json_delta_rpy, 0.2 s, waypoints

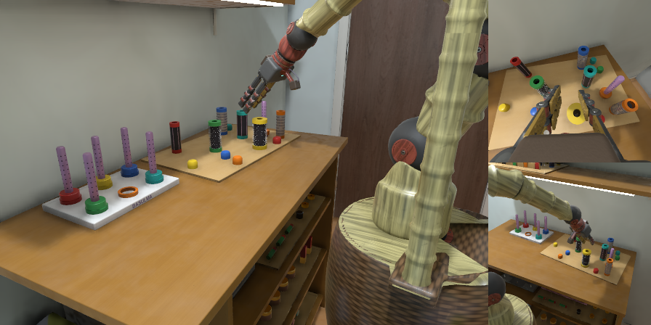R 572 -139 159, 65 -4 -76, -8 -100 -1, 38. Camera -101 790 390, 57 -74 -36, -80 -60 -1

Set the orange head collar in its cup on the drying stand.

{"arm": {"position": {"x": 12.1, "y": -57.1, "z": 8.3}, "rotation": {"roll": -0.3, "pitch": 1.2, "yaw": -6.3}}}
